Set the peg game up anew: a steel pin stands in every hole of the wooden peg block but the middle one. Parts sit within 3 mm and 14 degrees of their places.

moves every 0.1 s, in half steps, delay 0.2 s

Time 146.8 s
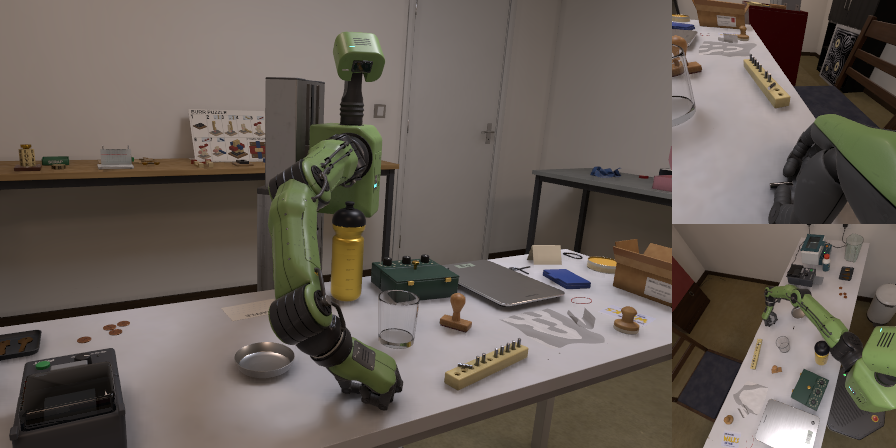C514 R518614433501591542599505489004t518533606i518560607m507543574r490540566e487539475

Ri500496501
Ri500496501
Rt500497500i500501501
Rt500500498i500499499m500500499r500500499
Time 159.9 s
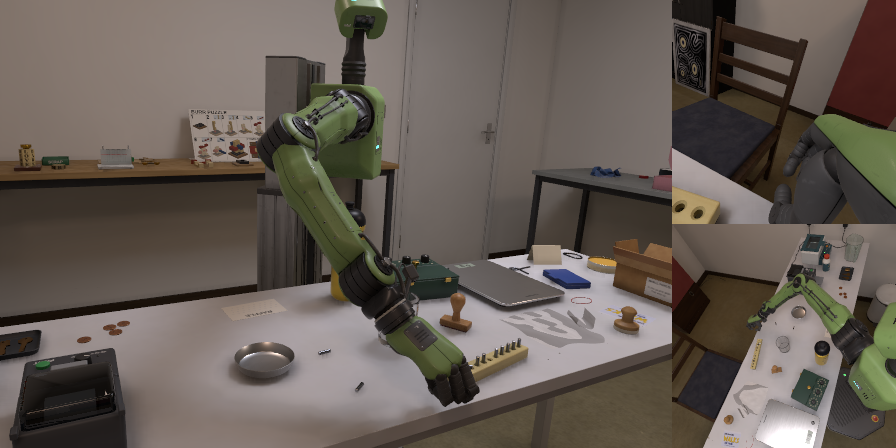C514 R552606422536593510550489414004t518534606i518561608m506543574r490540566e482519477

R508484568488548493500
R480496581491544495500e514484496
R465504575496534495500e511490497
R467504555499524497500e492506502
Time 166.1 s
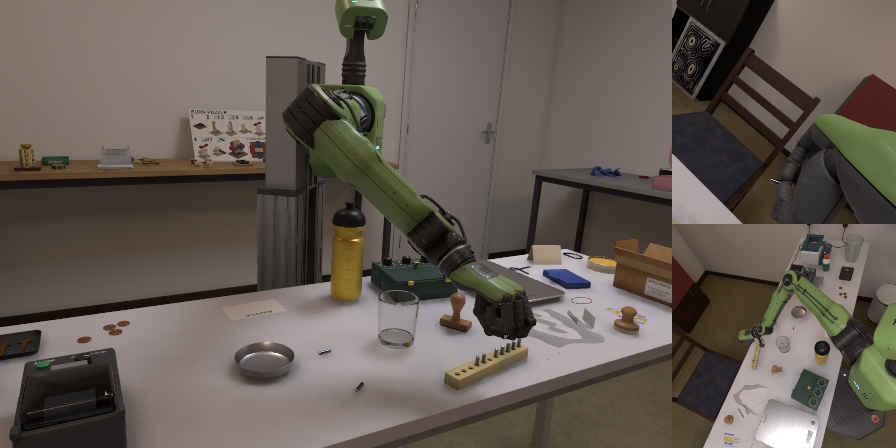C514 R575591437522594475565467432000t518537606i519553608m506543568r490541560e492507474

R506510490474450506500i501497498r500500499
R506516494471450502500t501504499m500501499r500501499
R504518497470452500500i501496498m500501498r500501498
R500520500470454497500m500501498
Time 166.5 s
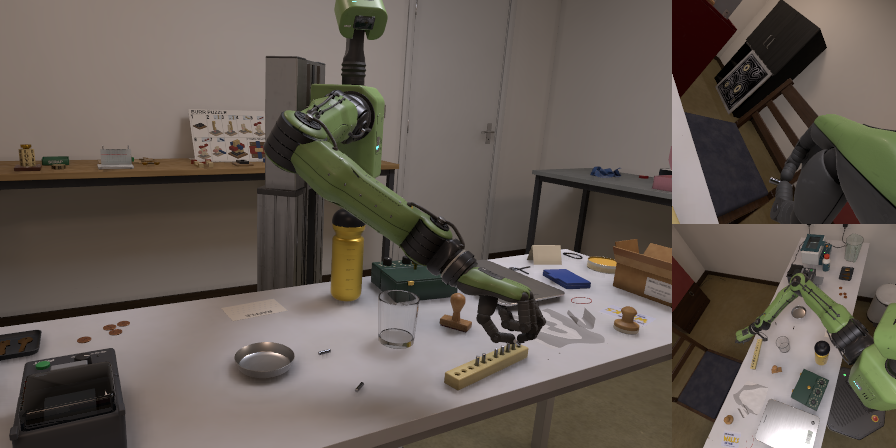C514 R577591434524592468585464462000t518537606i519553608m506543568r490541560e483519477

R495520504468454496500t500504498m500500498
R492520507465454497500r500500499
R484518507463456496500
R478514511463458496500
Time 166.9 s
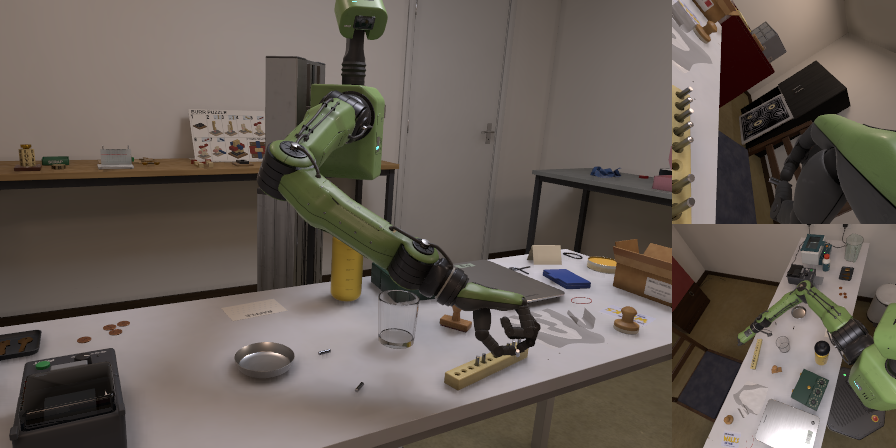C514 R578595433539582458591460507000t518537606i519553608m506544566r490542558e480532480

R474512513464458498500
R471508516463458500500t500503498i500497498
R469506519463458500500t500502499m500500501r500500501
R469500522462458499500i500498499m500500502
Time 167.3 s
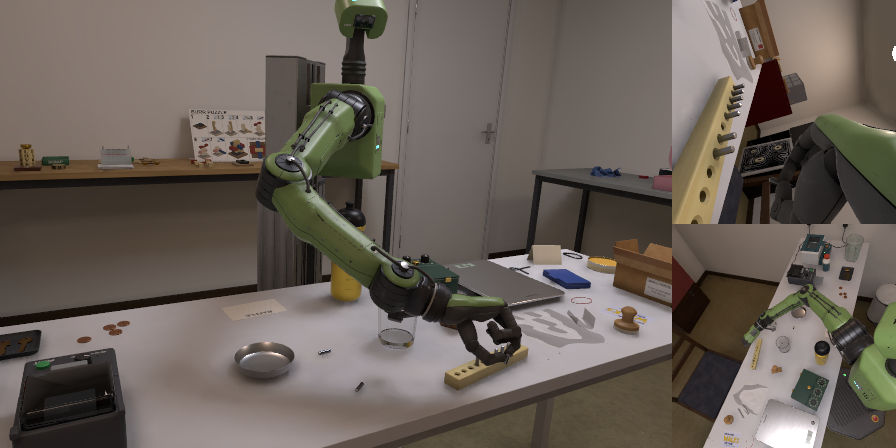C514 R574598435556568453582465546000t518537606i519553608m506544565r490542558e478537483

R471498527462458499500r500499502
R475496529464460498500m500500502
R478496531467462498500
R483496527472470496500
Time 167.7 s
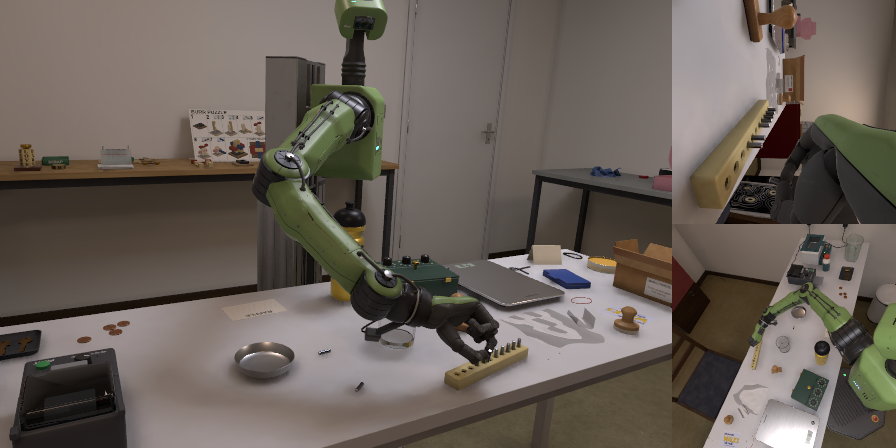C514 R569598440571555456562482577000t518537606i519553608m506544566r490542559e477535482

R487498520481478496500
R493498512489488499500
hold
R502498501500500500500
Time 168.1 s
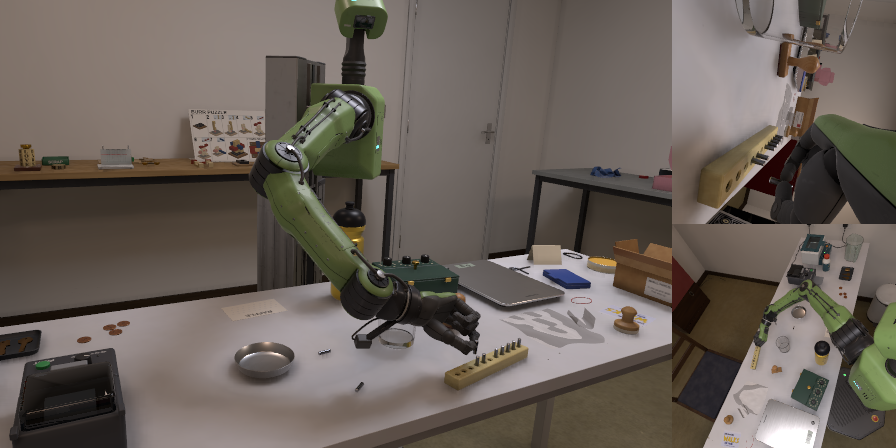C514 R565597445582545463542498591000t518537606i519553608m507544567r490541560e476531481

hold
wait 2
R499510502498504499500
R500522504496508500500
R500526504496512500500
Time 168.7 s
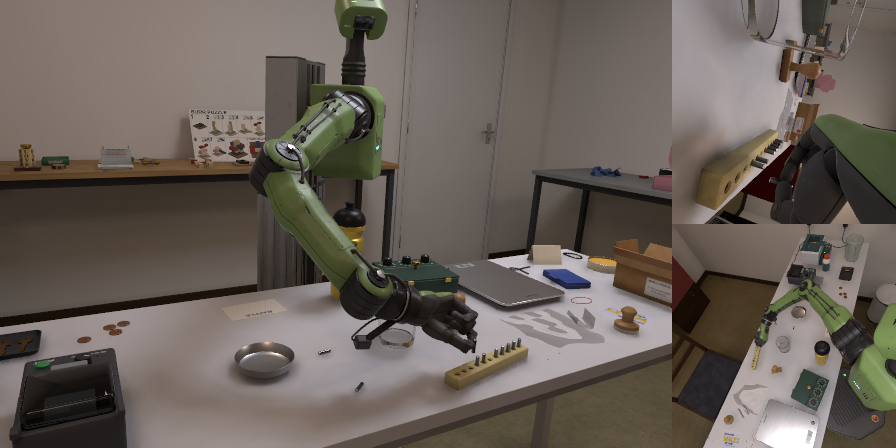C514 R565597446582544464540499592000t518537606i519553608m507544567r490541560e477531481

R501526503496512500500
R502520501496508500500
R500518500497506501500
R500512500498506499500
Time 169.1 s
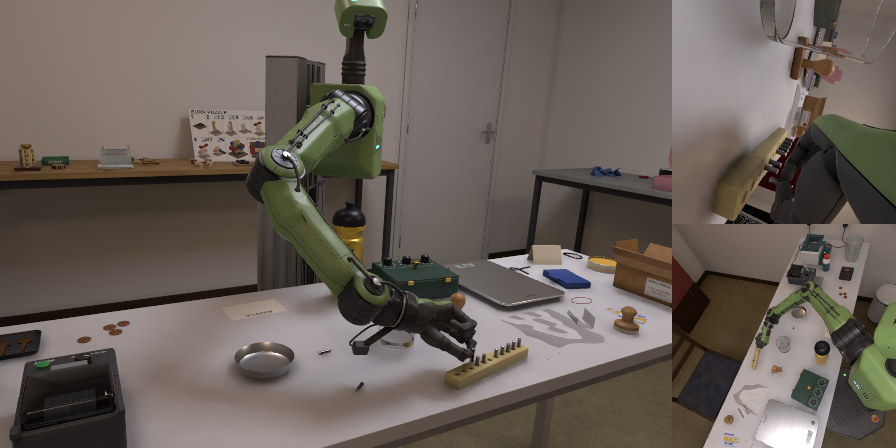C514 R565602446580542457547502588000t518537606i519553608m507544567r490541560e475535484

R500508500498504499500
R499506502499504502500
R500506500
R502502501500502500500
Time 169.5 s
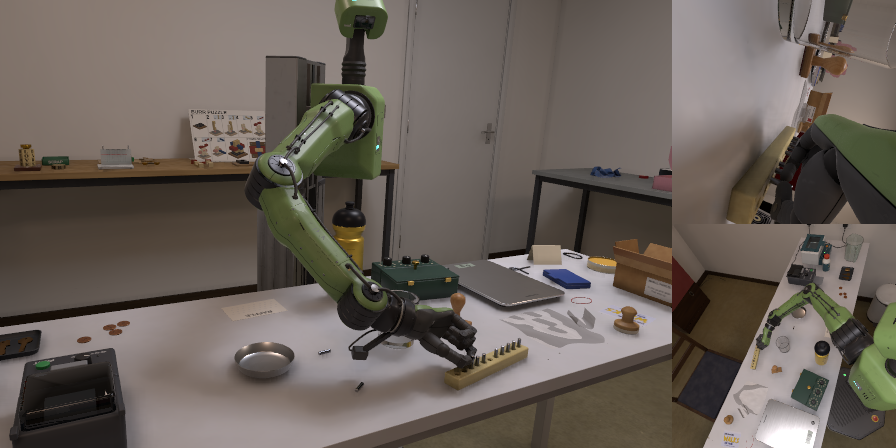C514 R565605446578541453550503586000t518537606i519553608m507544567r490541560e474538485

hold
hold
R499500502
hold
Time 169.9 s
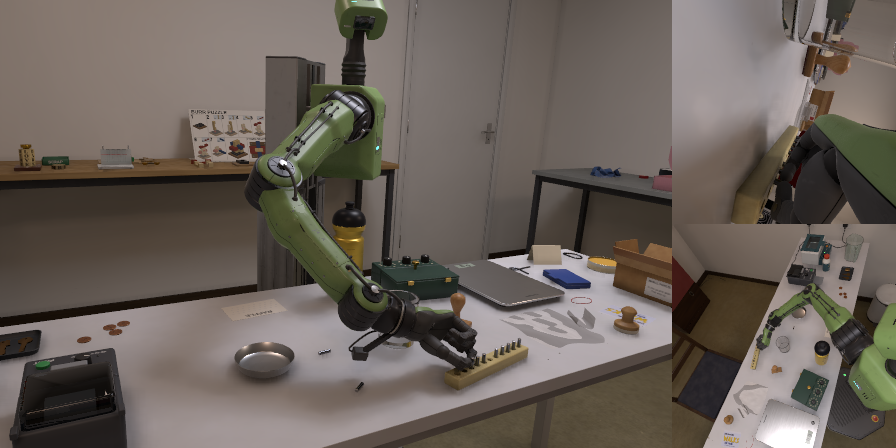C514 R565606446577542452552503586000t518537606i519553608m507544567r490541560e474538485

Rt500501500i500499500
Rt500499500i500501500
Rt500497500i500502500
Rt500496501i500504500
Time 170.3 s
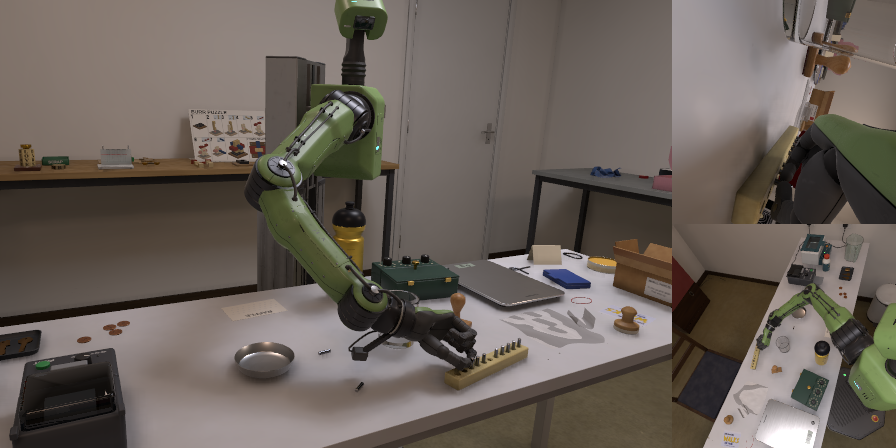C514 R565606446577542452552503586000t518537606i519553608m507544567r490541560e473538485

R500498500t500497500i499507500m500500502r500499503
Rr500499504
Rm500500502r500500505
R499496502500498500500m500500502r500500503
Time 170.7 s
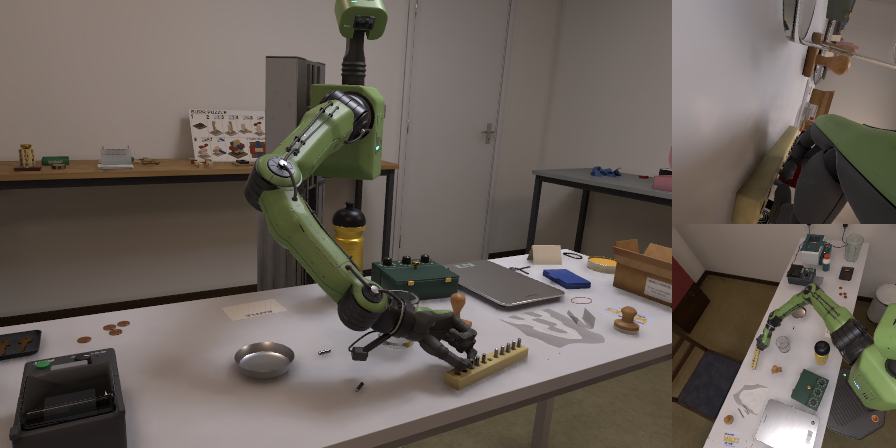C514 R565606446577542452552503586003t518533607i519558608m506544568r490541560e473538485

R496486503503492499500m500500502r500500502
R492476502507488499500i500499499m500500502
R483474493517490503500m500500502r500500501
R474478485527496508500m500500502
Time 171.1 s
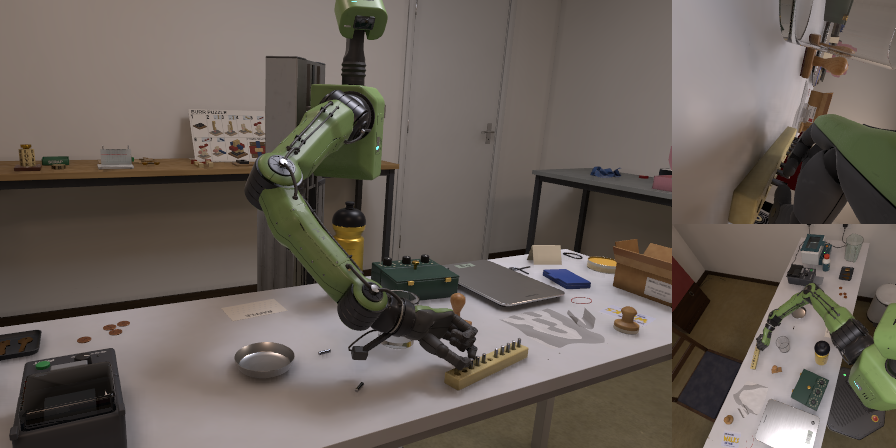C514 R565604446578542454549503587005t518533606i518561608m507544571r490540565e474537484

R465486476538508514500m500500502
R460492469543518517500
R456500468545524518500
R456506473544526520500
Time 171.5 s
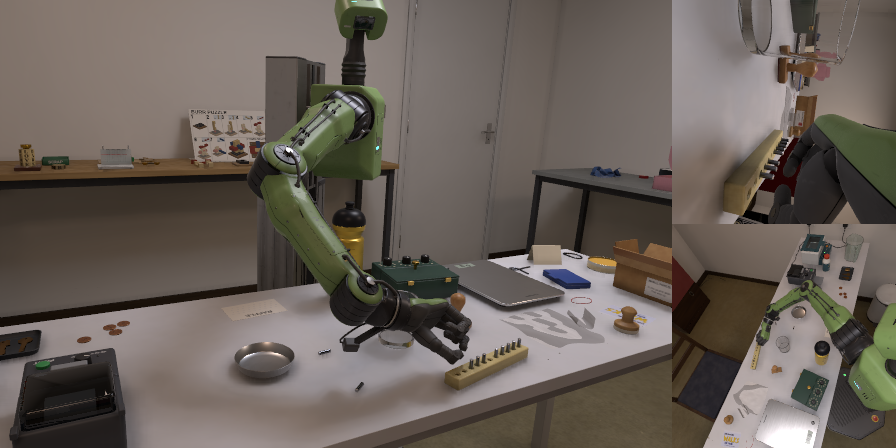C514 R559600444577554465548488587005t518533606i518561608m507544573r490540566e476532482

R455510477544530520500
R458514481544532520500
R457516483541532521500
R455516482539532520500
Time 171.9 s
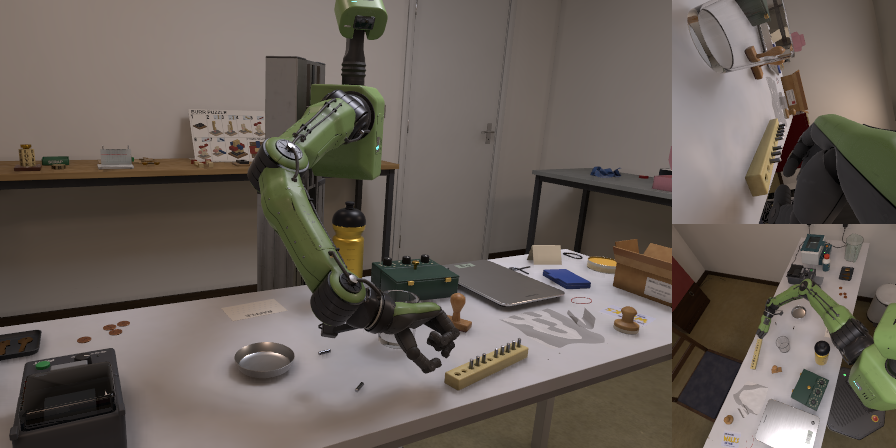C514 R549602438561574473566470569005t518533606i518561608m507544574r490540566e476530481

R456510480539532520500
R455506482541532521500
R455498482541532521500
R457490483541532521500
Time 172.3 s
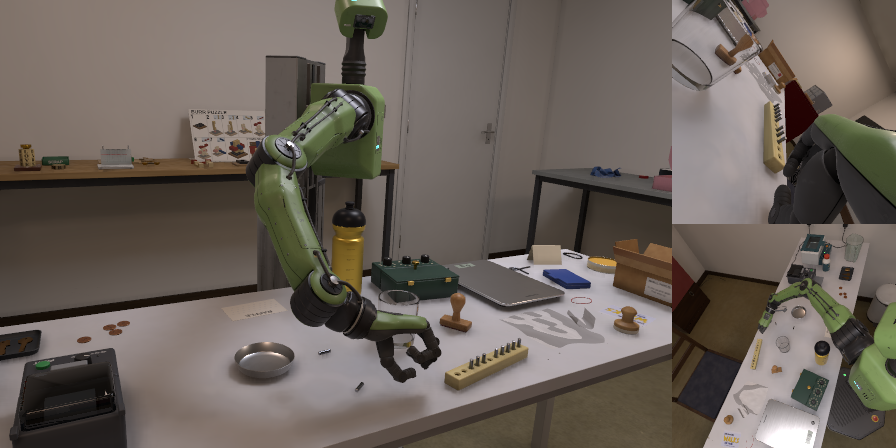C514 R539606434544589486584464540005t518533606i518561608m507544574r490540566e475529481

R456484485541532521500
R453482485541532521500
R452480487539532520500
R452480492539532520500
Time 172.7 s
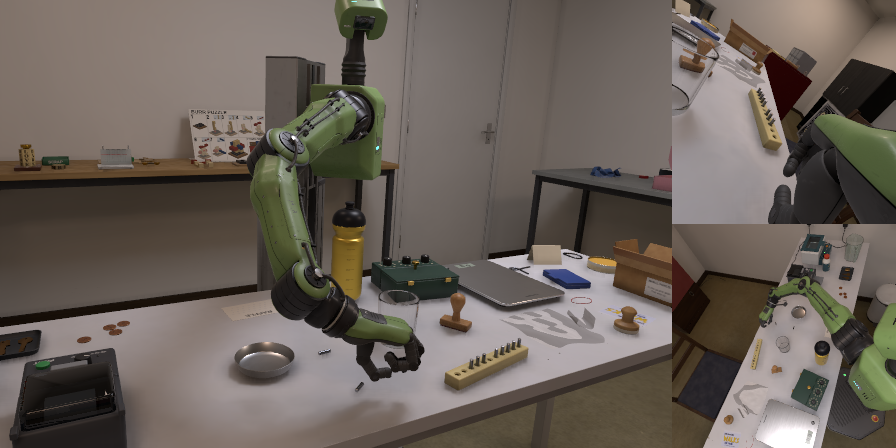C514 R529604431529596506595471508005t518533606i518561608m507544574r490540566e476526480

R453482494539532520500
R454484497536532518500
R463488497528526516500
R471492498521520512500
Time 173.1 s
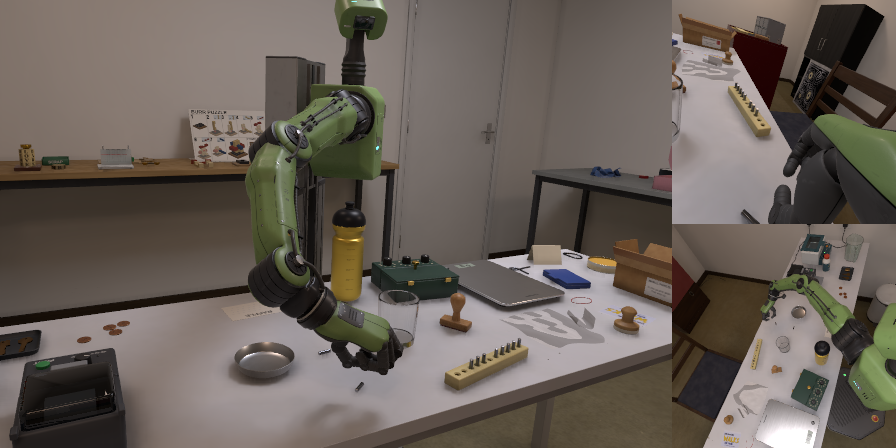C514 R518600430519594529597487478005t518533606i518561608m507544574r490540566e477522479

R487494499
R496498500503504502500
hold
hold
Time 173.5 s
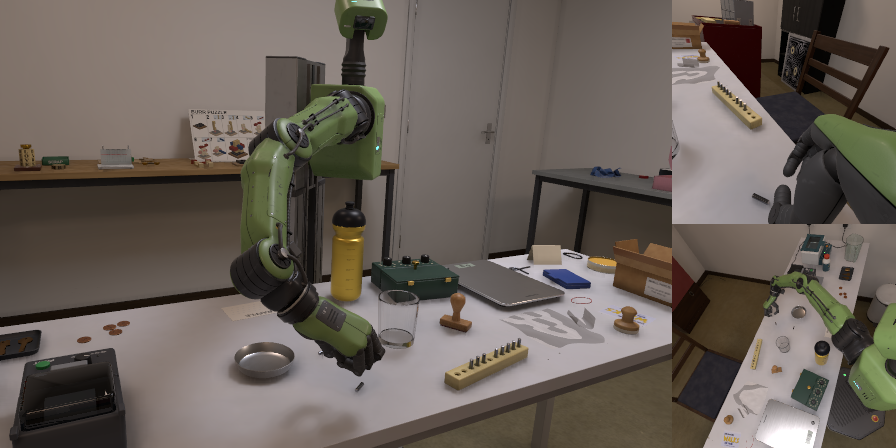C514 R511598430517590541593499463005t518533606i518561608m507544574r490540566e477522479

hold
R501510503e500508500
R499526502e500526500
R500540500e500540500
R501544498e500544500
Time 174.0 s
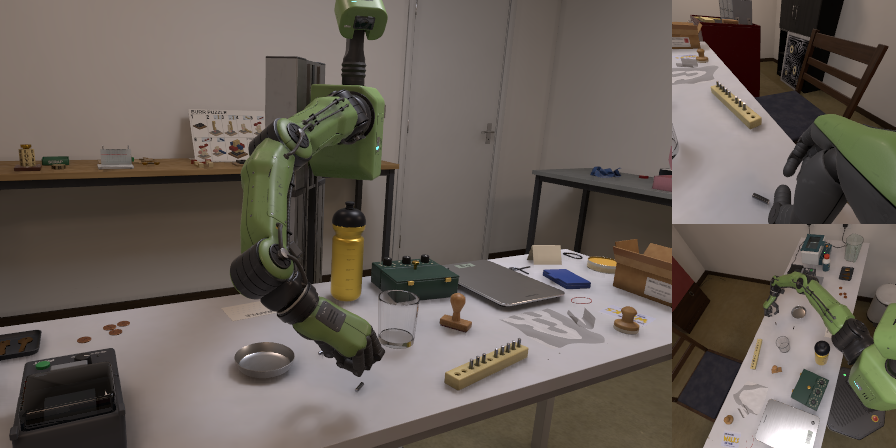C514 R511599430517590541593500463005t518533606i518561608m507544574r490540566e477522479

R501534498e501536498
R500518500e501520498
hold
hold
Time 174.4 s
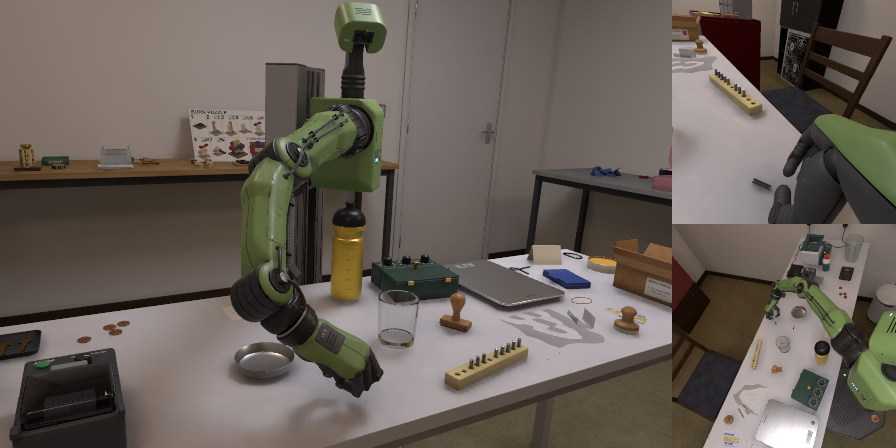C514 R511608430517590541593500463005t518533606i518561608m507544574r490540566e477531479

hold
hold
R508506511503498499500
R513512521505496498500
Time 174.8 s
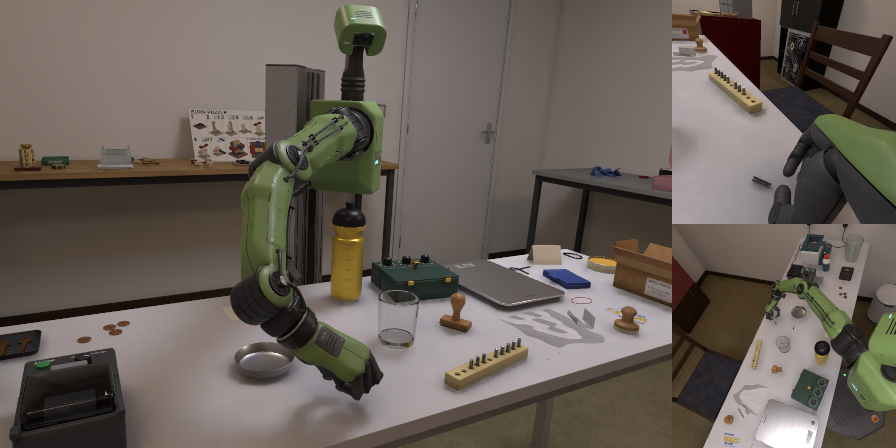C514 R511608430517590541593500463005t518533606i518561608m507544574r490540566e477531479

R513516521
R511518517
R508518511
R503516506497502501500
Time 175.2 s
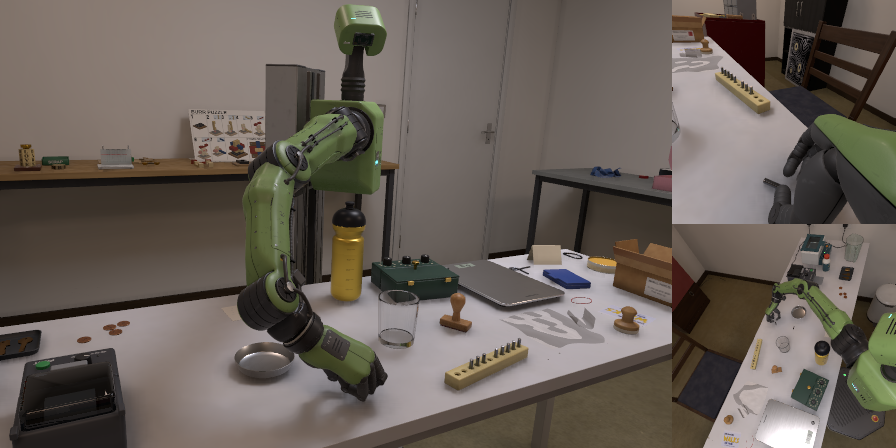C514 R514611434517588544593500464005t518533606i518561608m507544574r490540566e477531479

R503514504
R502510501
R500504500499500502500
hold
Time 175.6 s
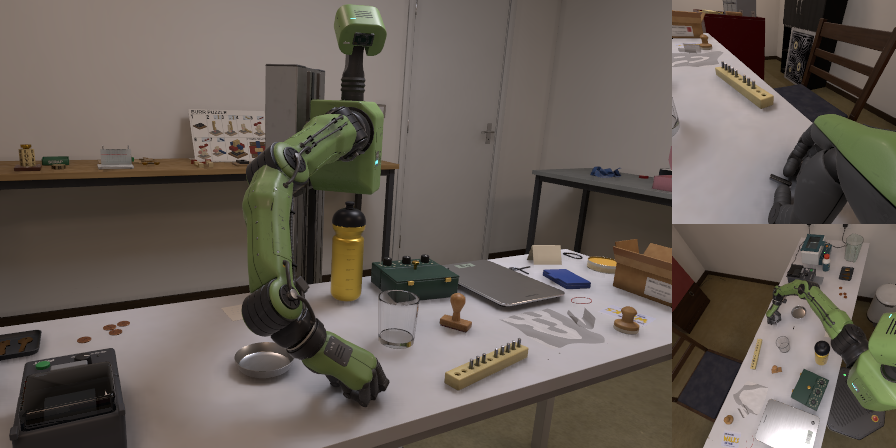C514 R515614435517589543593500464005t518533606i518561608m507544574r490540566e476532479

Ri500500501
hold
Rt499504500i500497501
Rt499505500i500496500
Ri500495500
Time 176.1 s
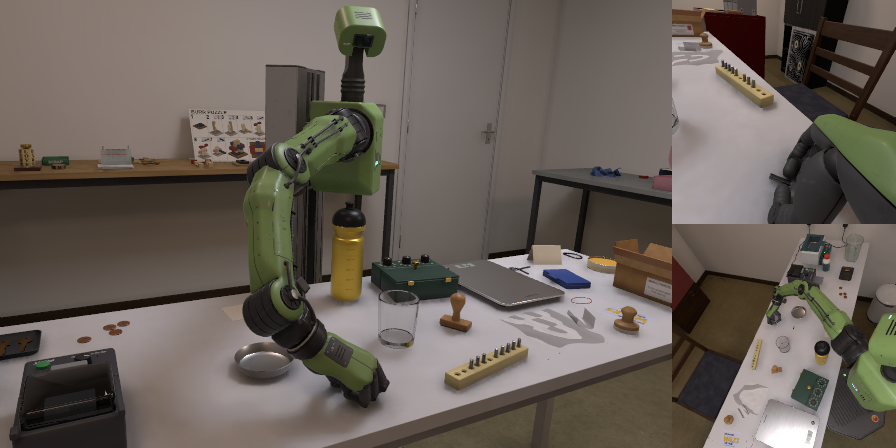C514 R515614435516589543593500464004t518533606i518560607m507544574r490540566e477533479

Ri501495500
hold
Rt500497500i500501500
Rt500499499i500499499m500500499r500500499
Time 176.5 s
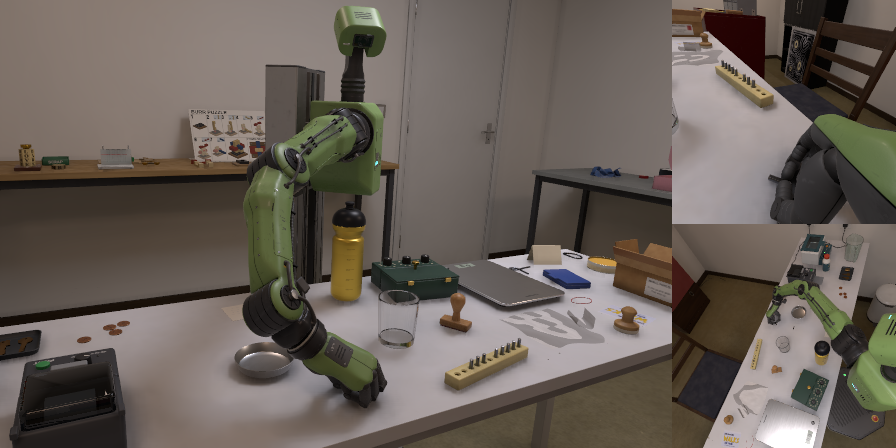C514 R515614435516589543593500464000t518538606i519555608m507544574r490540566e477533479

Rt500501499i500498499m500500497r500500497
R499502502t500502499i500497499
Rm500500497r500500497
Rt500503499m500500497r500500497
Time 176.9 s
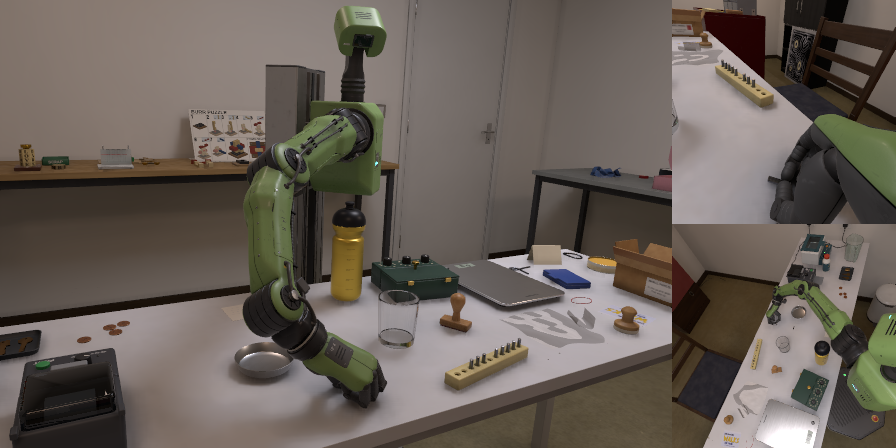C514 R515615435516589543593501464000t518537605i519554607m507544572r490540564e477533479

Rm500500497
Rm500500497r500500497
R499500502i501497499m500500497
R499494502501500498500
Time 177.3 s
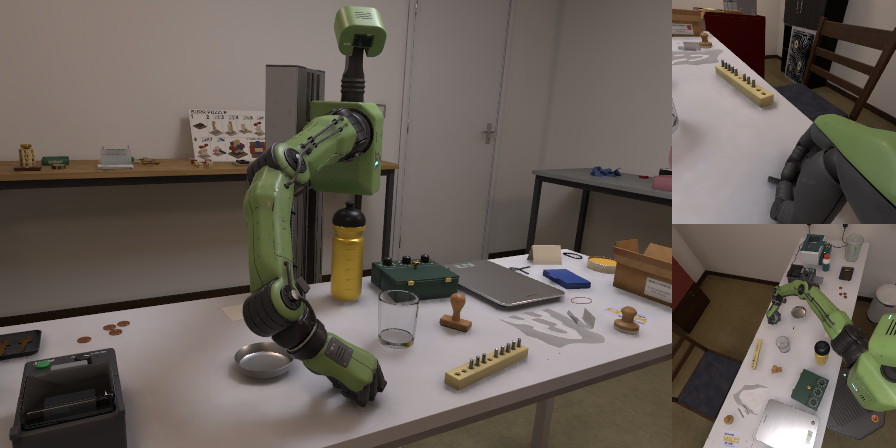C514 R515614435516589542593501464000t518537605i519554607m507544568r490540561e476533479

R502486501504498497500t500502499m500501498r500501499
R508478498500492496500t500501500i500498499m499500500r500502499
R516474495494488494500m500500501r500501500
R532476492483480489500m500499502r500500501
